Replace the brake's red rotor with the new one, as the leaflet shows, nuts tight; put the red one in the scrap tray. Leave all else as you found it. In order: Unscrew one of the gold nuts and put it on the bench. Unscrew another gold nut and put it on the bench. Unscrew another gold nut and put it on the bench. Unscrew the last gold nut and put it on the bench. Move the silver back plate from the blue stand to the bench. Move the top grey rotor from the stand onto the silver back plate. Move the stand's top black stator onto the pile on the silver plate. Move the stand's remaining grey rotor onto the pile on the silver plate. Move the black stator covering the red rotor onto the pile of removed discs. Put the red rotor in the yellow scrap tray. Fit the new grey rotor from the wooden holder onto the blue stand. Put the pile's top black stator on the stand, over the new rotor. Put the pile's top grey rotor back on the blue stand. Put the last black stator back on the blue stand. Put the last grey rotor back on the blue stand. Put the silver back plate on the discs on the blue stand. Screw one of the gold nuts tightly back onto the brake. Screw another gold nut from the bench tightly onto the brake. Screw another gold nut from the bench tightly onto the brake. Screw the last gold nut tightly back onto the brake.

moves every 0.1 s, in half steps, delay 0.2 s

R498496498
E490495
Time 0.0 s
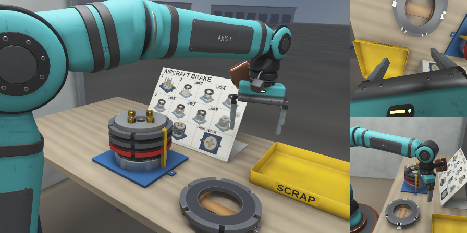C521 R560573417500600500403500522110

E466483
R498498499 E432467
E398450
E374439
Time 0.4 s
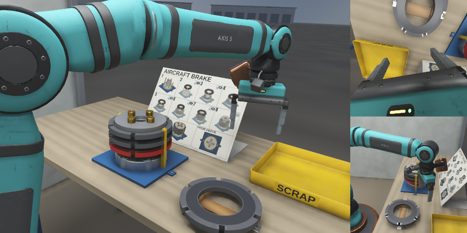C521 R560573417500600500403500522110

E365434
E374439
E400451
E437469
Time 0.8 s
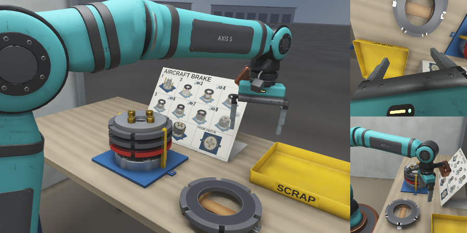C521 R560573417500600500403500522110

hold
hold
hold
hold
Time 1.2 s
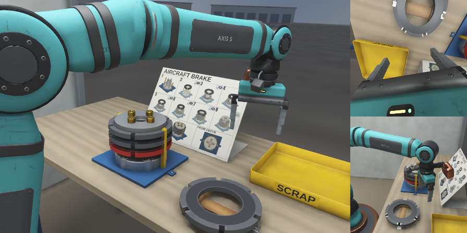C521 R560573417500600500403500522110

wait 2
E499502
E496518
E490546
E484582
E477613
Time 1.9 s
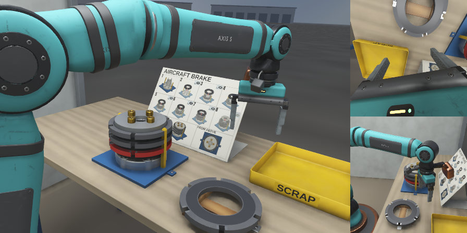C521 R560573417500600500403500522110

E474633
E473636
E476622
E481593
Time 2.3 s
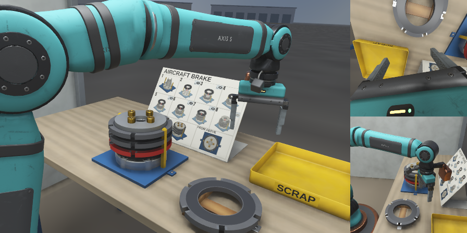C521 R560573417500600500403500522110

E489556
hold
hold
hold
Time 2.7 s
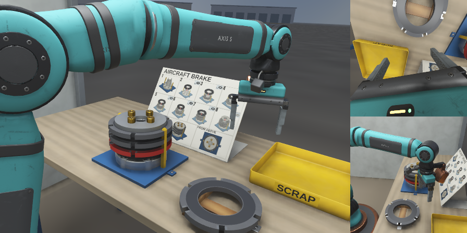C521 R560573417500600500403500522110

hold
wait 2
R488488503500514500500
R476480510500532500500
R444478524500558498500
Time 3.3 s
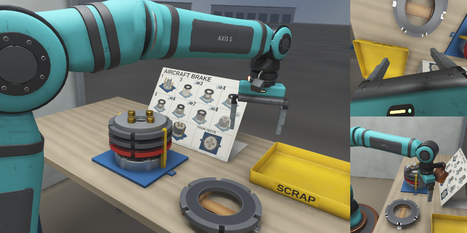C521 R560573417500600500403500522110

R417484536499578498460
R394490547500592500460
R384492551502598499460
R380496554502600499460
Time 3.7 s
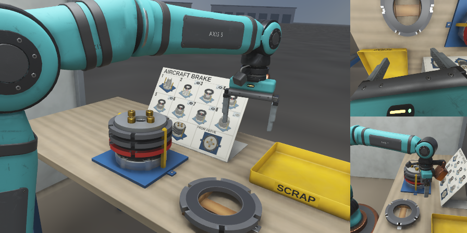C521 R552570420500600499413500549109

R381498554500600500467
R380498555502600501500
R381498554502600501500
R379496555502600501500
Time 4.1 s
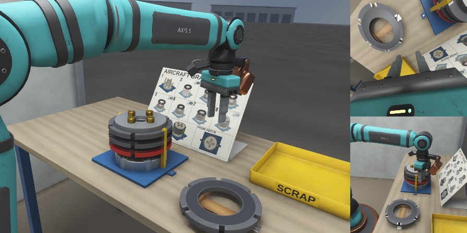C521 R532570430501600500455501589036

R379496555500600500500
R381498556500602502500
R382502554500602502500
R386510550501606502500
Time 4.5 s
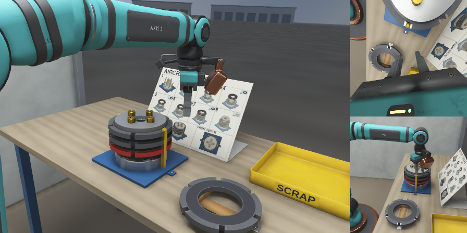C521 R512570440501600500513500599036

R395520545501604502500
R423528533501586502500
R456530520501562501500
R481520508500534500500
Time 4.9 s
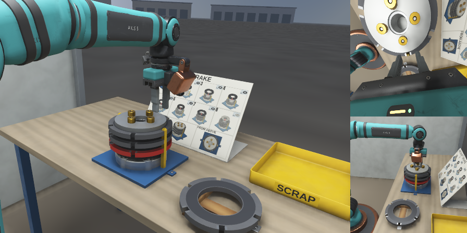C521 R492572449500600499569500573036

R494510501
R498500499500504500500
hold
hold
